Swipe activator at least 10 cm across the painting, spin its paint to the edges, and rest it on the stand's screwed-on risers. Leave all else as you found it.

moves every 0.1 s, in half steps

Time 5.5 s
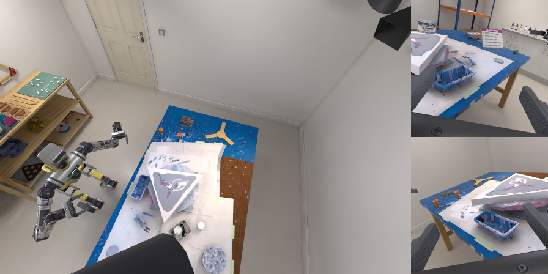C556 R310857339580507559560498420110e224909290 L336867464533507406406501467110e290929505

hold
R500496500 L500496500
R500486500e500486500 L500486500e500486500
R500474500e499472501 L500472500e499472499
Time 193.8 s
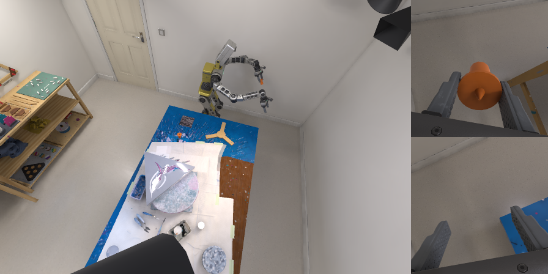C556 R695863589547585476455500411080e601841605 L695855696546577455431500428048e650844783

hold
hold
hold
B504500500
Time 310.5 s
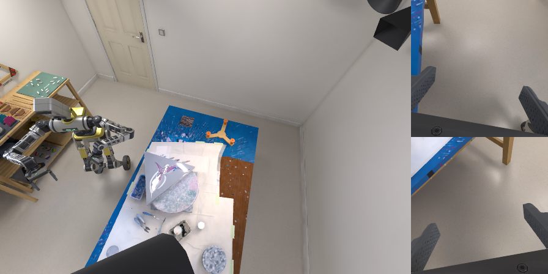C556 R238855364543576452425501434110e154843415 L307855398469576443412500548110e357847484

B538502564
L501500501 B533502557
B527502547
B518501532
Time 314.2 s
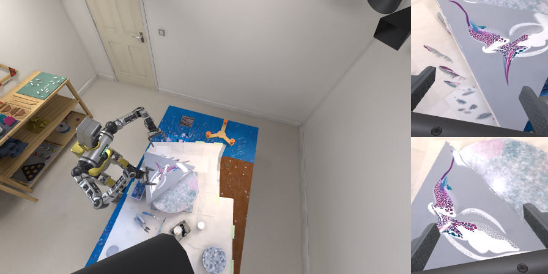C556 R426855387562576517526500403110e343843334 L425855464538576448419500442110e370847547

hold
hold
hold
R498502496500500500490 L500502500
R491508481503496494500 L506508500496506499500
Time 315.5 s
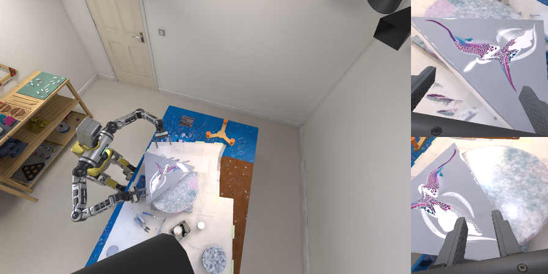C556 R412868359572556541548503412029e306856314 L435868464524556421405497468110e366857549

R463534425511484480488 L521538498481522494500
R463536428511482480500 L520540499481522494500
R465540432509480478491 L518544498480522492500
R471550443509480476500 L514550497481522491500
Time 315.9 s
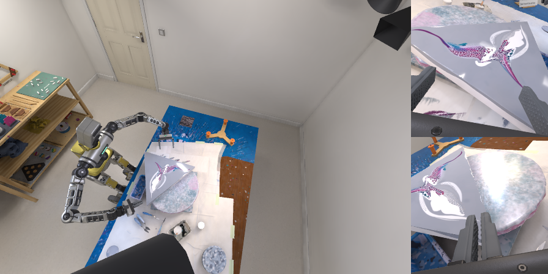C556 R404876342573541554559501419006e292858313 L439876463513543410401498485110e368865544

R477560457511480477494 L510558495481522491500
R487572479511478477500 L504566493480522492500
R497580497511480477500 L500572492481522494500
R502570507508484480500 L496564493484518493500
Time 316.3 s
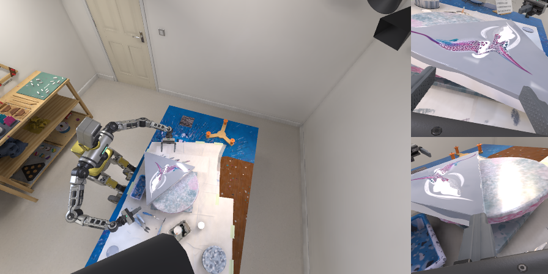C556 R401891336570523568570496429000e293871317 L440891462499528404400503502110e371875534

R502552507507488484500 L497548494488512495500
R500528506503492491500 L499524499496506496500
hold
L500500500
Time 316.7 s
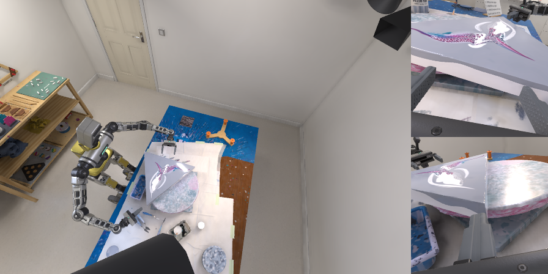C556 R401898337567516573574493433000e297877321 L440897461494523403400506508110e373878529

hold
R503502500 L500502500
R504514504 L498516496
R509528508 L498534493
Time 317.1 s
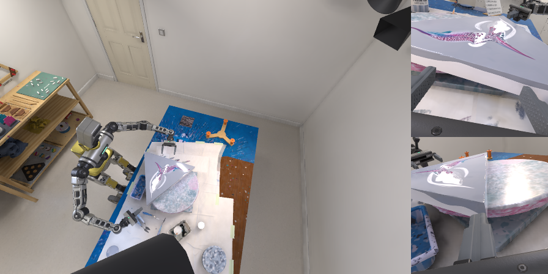C556 R402900338567516573574492433000e298878321 L440899461494524403400506508110e373878529

R515542514501500501500 L497550489
R518548516 L495556487
R519544521 L496546477
R522536523500498500500 L498530470
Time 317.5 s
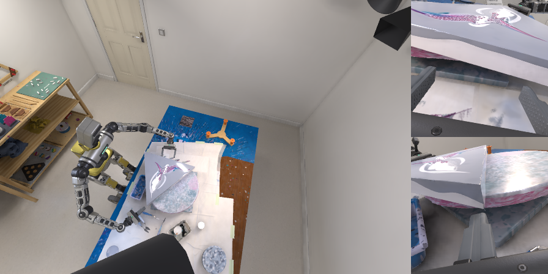C556 R405909341567516573574493434000e303883325 L439909458494524403400506508110e373882525

R524522525 L497518465
R524512525 L497514462
R522508523 L497510462
R522506523 L497510465
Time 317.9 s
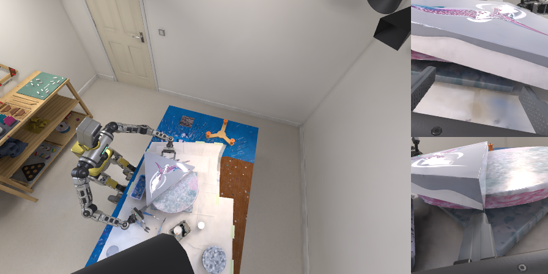C556 R410913347566516574575493434000e308886328 L438913450494524403400506508110e373884520

R519504521 L498508470
R513504515 L499504477
R507496507 L500496489
R501488501 L500488497
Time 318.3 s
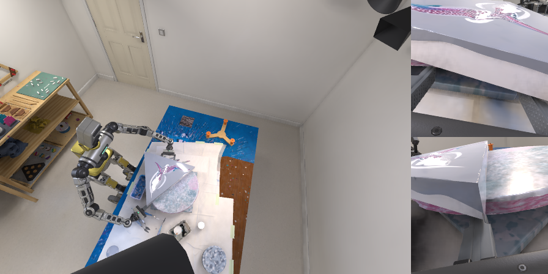C556 R413913350566516574575493434000e310886329 L438913445494524403400506508110e374885518

R500478500 L500478500
R500472500 L500470500
R500458500 L500454500499500501500
R499448501 L500442503
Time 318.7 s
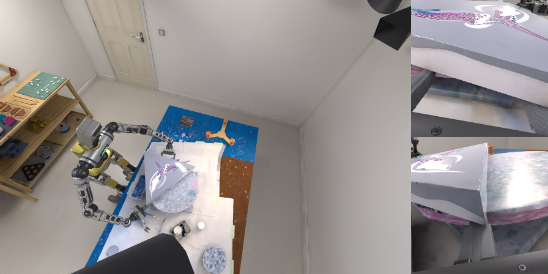C556 R413907350566516573575494434000e308884327 L438908445494524403400505508110e373884521

R497444506 L497442509
R496446513e487474479 L493444516
R495446520 L488444524499498499500
R494446524500498500500 L487444529
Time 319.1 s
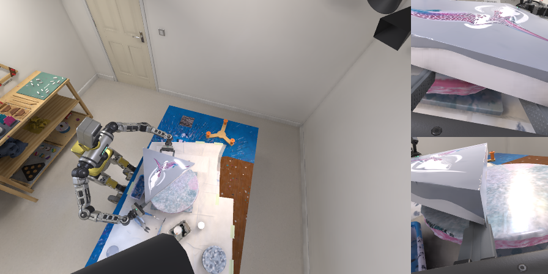C556 R413896353566516573575493434000e306879323 L436896448494524403400505507110e372880527

R492446526500496500500 L487446532499498499500
R492446526 L487444532499498499500
R493446529500498500500 L485444530
R493446529 L487444529500498497500
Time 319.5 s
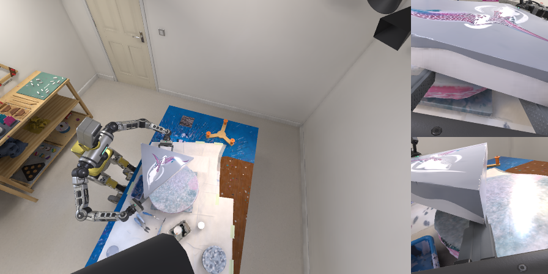C556 R412884359564516575576494436000e304875320 L434884454496524403400505506110e369876536

R494446527501498499500 L487446529499496499500
R493446529501496499500 L487446529
R493446529 L487446529499498499500
R493448529500498500500 L487444529e487466532
